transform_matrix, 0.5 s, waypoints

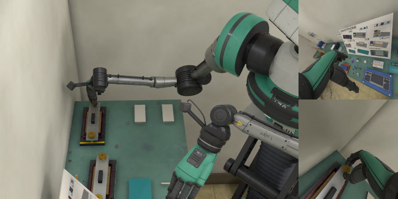R 260 -680 56, 1 0 -100, -50 -87 0, 25, tips 14 28 124, 24 68 125, 7 68 125, -9 40 58, -22 40 53. L 491 -37 313, 0 0 -100, -100 0 0, 96, tips 15 12 123, 21 -106 124, 4 -106 125, -13 -107 122, -28 -104 102. Base. Camera 1017 325 1183, -54 -51 -67, -68 73 1
right matrix: 0.868 -0.497 0.012 0.260 -0.497 -0.868 -0.004 -0.680 0.013 -0.003 -1.000 0.056; gripper: 0.025; thumb: 0.014 0.028 0.124; index: 0.024 0.068 0.125; middle: 0.007 0.068 0.125; ring: -0.009 0.040 0.058; little: -0.022 0.040 0.053
left matrix: 0.001 -1.000 0.000 0.491 -1.000 -0.001 0.000 -0.037 0.000 0.000 -1.000 0.313; gripper: 0.096; thumb: 0.015 0.012 0.123; index: 0.021 -0.106 0.124; middle: 0.004 -0.106 0.125; ring: -0.013 -0.107 0.122; little: -0.028 -0.104 0.102
base: 0.000 0.000 0.000

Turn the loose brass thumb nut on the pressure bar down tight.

right matrix: 0.996 -0.083 0.013 0.259 -0.083 -0.997 -0.001 -0.679 0.013 0.000 -1.000 0.056; gripper: 0.026; thumb: 0.014 0.027 0.123; index: 0.024 0.069 0.125; middle: 0.006 0.068 0.124; little: -0.021 0.041 0.052
left matrix: 0.001 -1.000 0.000 0.490 -1.000 -0.001 0.000 -0.037 0.000 0.000 -1.000 0.314
